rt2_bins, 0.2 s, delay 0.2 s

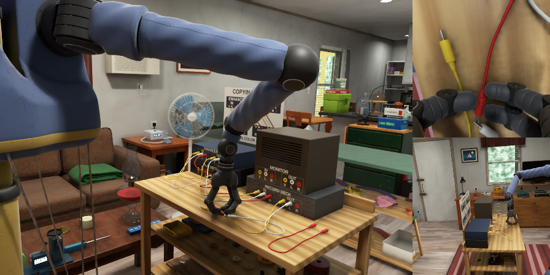R 572 -352 803, -5 2 -100, 92 -40 -6, 7, tips 0 -16 159, 15 13 160, -15 14 160. Base. Camera -413 -1041 1319, 77 61 -18, 62 -78 3

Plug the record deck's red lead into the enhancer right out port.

0 128 128 128 128 128 128 251 128 129 128 128 129 128 128 127 128 128 128 128
